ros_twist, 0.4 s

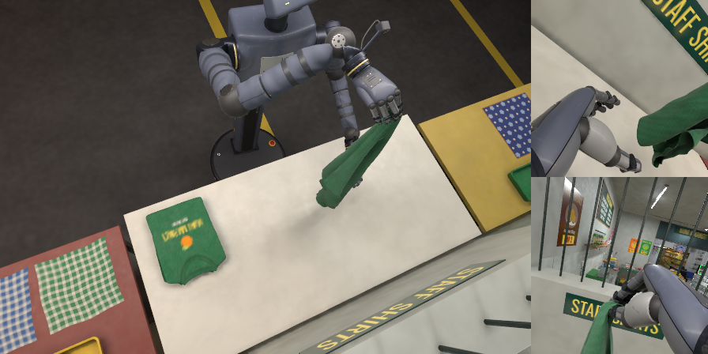R 551 142 901, 50 50 -71, 82 0 57, 0, tips 16 36 125, 22 50 125, 6 49 126, -12 47 122, -28 49 109. L 488 292 185, 56 -80 -21, -82 -57 0, 95, tips 15 7 124, 21 -101 125, 4 -104 126, -13 -103 121, -27 -98 105. Base. Camera 865 -364 1584, -31 19 -93, 27 96 11

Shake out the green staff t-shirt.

right_twist: {linear: {x: 0.000, y: 0.000, z: 0.000}, angular: {x: 0.00, y: 0.00, z: 0.00}}
right_gripper: {position: 0.000}
right_thumb: {thumb_x: 0.000, thumb_y: 0.000, thumb_z: 0.000}
right_index: {index_x: 0.000, index_y: 0.000, index_z: 0.000}
right_middle: {middle_x: 0.000, middle_y: 0.000, middle_z: 0.000}
right_ring: {ring_x: 0.000, ring_y: 0.000, ring_z: 0.000}
right_little: {little_x: 0.000, little_y: 0.000, little_z: 0.000}
left_twist: {linear: {x: 0.000, y: -0.024, z: 0.008}, angular: {x: -0.04, y: -0.02, z: 0.26}}
left_gripper: {position: 0.055}
left_thumb: {thumb_x: 0.001, thumb_y: -0.031, thumb_z: -0.001}
left_index: {index_x: 0.000, index_y: 0.033, index_z: 0.001}
left_middle: {middle_x: 0.000, middle_y: 0.033, middle_z: 0.000}
left_ring: {ring_x: 0.000, ring_y: 0.037, ring_z: 0.000}
left_little: {little_x: 0.001, little_y: 0.022, little_z: 0.006}
cmd_vel: {linear: {x: 0.000, y: 0.000}, angular: {z: 0.000}}
